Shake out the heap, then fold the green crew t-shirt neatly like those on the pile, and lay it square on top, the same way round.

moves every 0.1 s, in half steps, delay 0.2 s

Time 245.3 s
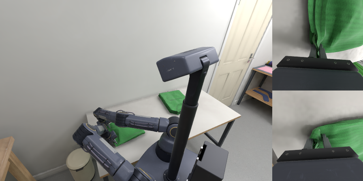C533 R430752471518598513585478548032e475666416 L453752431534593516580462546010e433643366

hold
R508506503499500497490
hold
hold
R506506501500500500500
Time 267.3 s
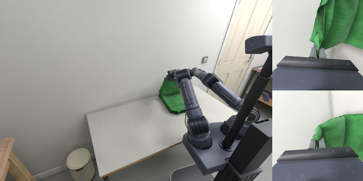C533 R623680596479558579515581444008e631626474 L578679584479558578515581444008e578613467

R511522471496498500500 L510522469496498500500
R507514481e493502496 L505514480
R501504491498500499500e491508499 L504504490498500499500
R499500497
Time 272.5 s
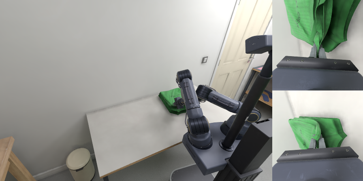C533 R636730548478573565523568431008e616640457 L592730533479573565523568431008e582616471

hold
hold
R501498498500500500514 L501498498500500500509
R501500498500500500509
L501500498
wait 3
R501498498500500500512 L501498498500498500512
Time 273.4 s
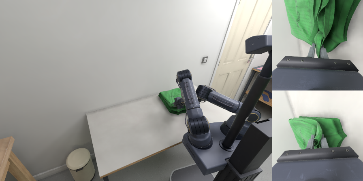C533 R636730548478573565523568431017e616640457 L592730533479573565523568431017e582616471

R501500498
R501500498500500500521 L502500497500500500509
R502500497
R503500495500500500518 L500500496500500500504
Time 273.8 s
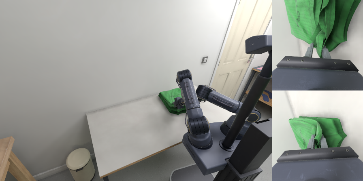C533 R636730548478573565523568431017e616640457 L592730533478573565524568431029e582616471

L501500494
R503498495
R501498494 L503498495
L503498495
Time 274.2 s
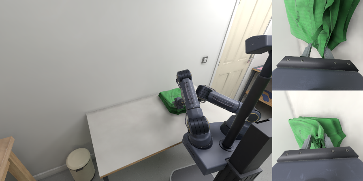C533 R637731547478573564523568431042e616640457 L592731532478573565524568431042e582616471

hold
hold
hold
hold
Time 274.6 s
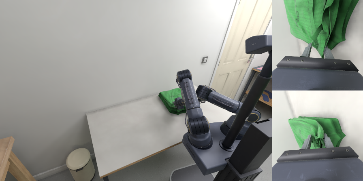C533 R637731547478573564523568431042e615640456 L593731532478573565524568431042e582616471

hold
R502500497489502495522 L501500498489502498522
R503502495478502493528e539440536 L503502499477502495528
R502500497472502492500 L506500501472502492500
R502502497472502492500 L509500501473502490500e532484490
R499498497473502490500e559444546 L512498500473502490500e505494496
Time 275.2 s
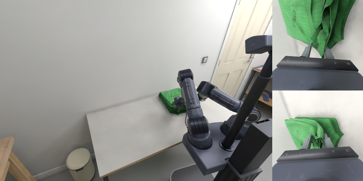C533 R637731546481580557525560424042e619634459 L593731532481580557525560424050e584614470

R498500496473502490500 L512500500473502490500e466510502
R498502496473502490500 L511504497472502492500e444520507
R503508492473502490500 L509508494472502492500e440528512
R507510488478502493500 L509510489478502493500e459524510
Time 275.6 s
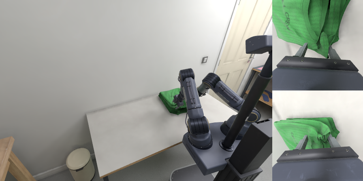C533 R636731546487591540527542413070e630623468 L595731533487591541527542414070e585613468

R508512484 L506512483
R509512478 L508512476498502499500
R507508474 L510510473
R508508472 L508508472
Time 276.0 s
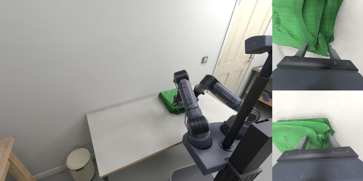C533 R637734544491595529527531409070e628627469 L596734530491595529527531409070e577617470

R509508470 L509506470
R511504471 L509504470
R509502470 L511504471
R507502478 L507502478
